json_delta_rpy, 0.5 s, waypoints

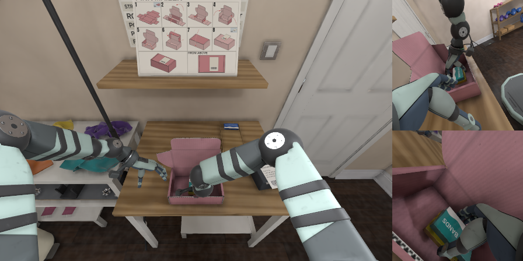R 479 -5 814, 0 1 -100, 100 0 0, 72, tips 12 -2 104, 17 83 106, 3 81 106, -11 80 102. L 443 175 907, -32 -11 -94, -33 95 0, 81, tips 13 11 103, 17 -89 104, 3 -89 105, -11 -90 102. Base. Head 0 42. Camera 139 2 1458, 74 0 -67, 0 -100 0

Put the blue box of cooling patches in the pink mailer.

{"right": {"position": {"x": -7.3, "y": -4.0, "z": 67.9}, "rotation": {"roll": 0.0, "pitch": 0.2, "yaw": 0.0}, "grip": 0.85, "thumb": {"thumb_x": -0.1, "thumb_y": 0.5, "thumb_z": 0.1}, "index": {"index_x": 0.0, "index_y": -2.6, "index_z": 0.1}, "middle": {"middle_x": 0.0, "middle_y": -0.3, "middle_z": 0.0}, "ring": {"ring_x": 1.0, "ring_y": -0.2, "ring_z": 0.0}}, "left": {"position": {"x": 0.1, "y": -0.1, "z": -0.1}, "thumb": {"thumb_x": -0.1, "thumb_y": -0.1, "thumb_z": 0.1}, "index": {"index_x": -0.1, "index_y": -0.6, "index_z": 0.0}, "ring": {"ring_x": 0.1, "ring_y": 0.0, "ring_z": 0.0}}}
